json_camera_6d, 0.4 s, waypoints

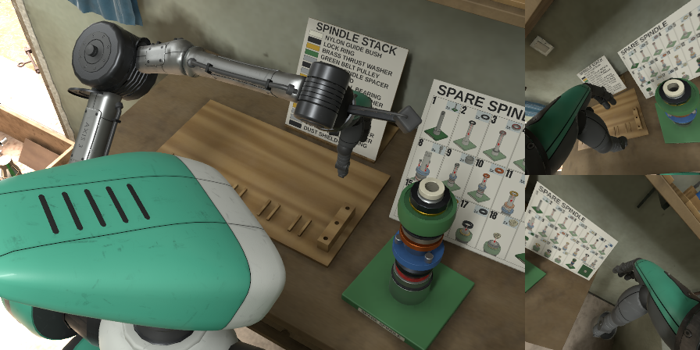R 461 86 761, 6 66 75, 59 -63 50, 96, tips 15 -12 123, 21 106 124, 4 106 125, -13 107 122, -28 104 102. L 133 -37 942, 5 66 75, -36 71 -60, 62, tips 15 -8 124, 24 -85 125, 6 -85 126, -10 -40 66, -21 -39 59. Base. Camera 1050, -5 -67 -74
{"right": {"position": [0.461, 0.086, 0.761], "rotation": [-0.808, -0.410, 0.424, 0.587, -0.634, 0.504], "gripper": 0.096, "thumb": [0.015, -0.012, 0.123], "index": [0.021, 0.106, 0.124], "middle": [0.004, 0.106, 0.125], "ring": [-0.013, 0.107, 0.122], "little": [-0.028, 0.104, 0.102]}, "left": {"position": [0.133, -0.037, 0.942], "rotation": [0.930, 0.242, -0.278, -0.365, 0.715, -0.597], "gripper": 0.062, "thumb": [0.015, -0.008, 0.124], "index": [0.024, -0.085, 0.125], "middle": [0.006, -0.085, 0.126], "ring": [-0.010, -0.040, 0.066], "little": [-0.021, -0.039, 0.059]}, "base": [0.000, 0.000, 0.000]}

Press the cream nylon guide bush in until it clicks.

{"done": true}
